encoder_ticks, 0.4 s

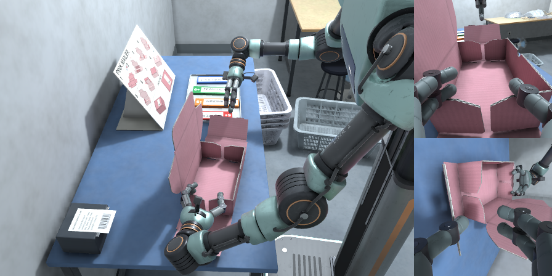R joints -1 32 88 89 -86 -91, 418 -234 154, 5 84 -54, 4 54 84, 34, tips 0 -26 145, 12 25 147, -12 25 147. L joints 22 11 35 86 -97 -41, 446 120 87, -7 -98 -17, -99 9 -11, 63, tips 0 40 145, 12 -38 147, -12 -40 146. Torso joints 828. Base. Camera 312 783 877, 14 -75 -65, -99 -17 -2
2034,2410,3045,3065,1065,1010,34,0,-26,145,12,25,147,-12,25,147,2299,2174,2449,3026,942,1586,63,0,40,145,12,-38,147,-12,-40,146,828,0,0,2048

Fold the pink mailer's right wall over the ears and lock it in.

2124,2353,2721,3088,1020,759,34,0,-26,145,12,25,147,-12,25,147,2313,2173,2410,3016,944,1580,65,0,41,146,12,-39,147,-12,-43,147,827,0,0,2048
